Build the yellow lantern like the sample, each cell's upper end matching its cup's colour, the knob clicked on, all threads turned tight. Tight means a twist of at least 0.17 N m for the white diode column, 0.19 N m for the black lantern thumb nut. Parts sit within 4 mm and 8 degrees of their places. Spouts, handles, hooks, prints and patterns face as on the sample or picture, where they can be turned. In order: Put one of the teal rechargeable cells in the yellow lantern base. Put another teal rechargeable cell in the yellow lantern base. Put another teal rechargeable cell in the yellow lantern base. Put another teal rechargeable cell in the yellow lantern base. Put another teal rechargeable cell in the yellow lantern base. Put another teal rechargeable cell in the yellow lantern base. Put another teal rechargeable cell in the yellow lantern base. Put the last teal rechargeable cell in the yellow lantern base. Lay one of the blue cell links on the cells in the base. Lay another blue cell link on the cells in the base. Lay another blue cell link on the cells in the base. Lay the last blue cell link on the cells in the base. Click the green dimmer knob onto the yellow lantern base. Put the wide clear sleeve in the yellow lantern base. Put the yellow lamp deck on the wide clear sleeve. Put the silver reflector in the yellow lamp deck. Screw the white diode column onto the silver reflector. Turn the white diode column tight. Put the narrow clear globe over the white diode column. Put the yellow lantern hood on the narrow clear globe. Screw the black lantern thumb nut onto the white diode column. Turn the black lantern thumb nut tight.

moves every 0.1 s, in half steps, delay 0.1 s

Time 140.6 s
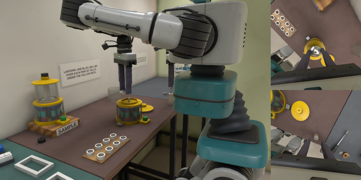C514 R555564522500600500526500596047e623494555 L495558470499600500451499587050e465481401

L503500501499500498500
hold
hold
L500508500
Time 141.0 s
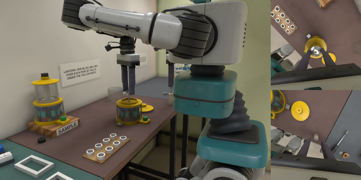C514 R555564522500600500526500596047e623494555 L497559469500600500451500587050e465481402

L500516500
L500520500
L500520500
L501518502
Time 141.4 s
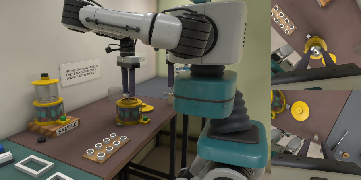C514 R555564522500600500526500596047e623494555 L497562469500600500451500587050e465482402

L501518502
L500518500
L500518500
L500512500
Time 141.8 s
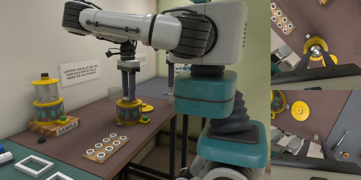C514 R555564522500600500526500596047e623494555 L497566470500600500451500587050e465485403

L500504500
hold
hold
R500520500
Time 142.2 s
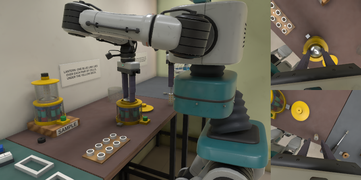C514 R555564522500600500526500596047e623494555 L497567470500600500451500587050e465485403

R500540500
R500556500
R501566502
R501558502
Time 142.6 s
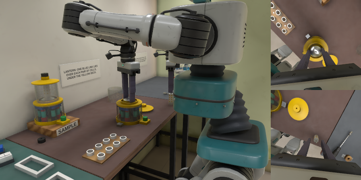C514 R555574522500600500526500596047e622496555 L497567470500600500451500587050e465485403

R500544500
R500526500
R498510501
hold
